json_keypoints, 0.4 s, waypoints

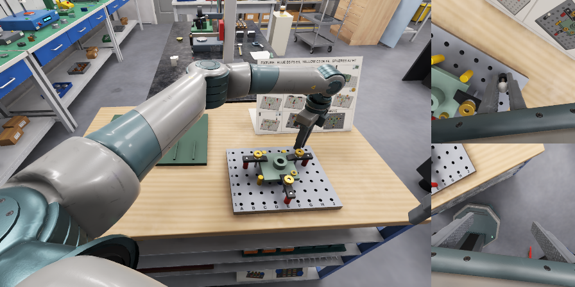R 453 -262 223, 0 0 -100, 0 -100 0, 128. L 725 37 50, 0 0 -100, 96 -30 0, 17. Base. Head 31 45. Camera 126 40 575, 60 36 -71, 51 -86 0
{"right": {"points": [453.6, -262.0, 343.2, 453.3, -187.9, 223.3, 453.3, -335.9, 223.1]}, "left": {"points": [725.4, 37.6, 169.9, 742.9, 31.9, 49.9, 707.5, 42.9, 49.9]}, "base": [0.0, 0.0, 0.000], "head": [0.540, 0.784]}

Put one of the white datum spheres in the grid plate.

{"right": {"points": [453.5, -262.2, 343.1, 453.3, -188.2, 223.2, 453.3, -336.2, 223.1]}, "left": {"points": [725.5, 37.4, 158.9, 735.3, 34.3, 38.9, 716.2, 40.2, 38.9]}, "base": [0.3, -0.2, -0.001], "head": [0.536, 0.784]}
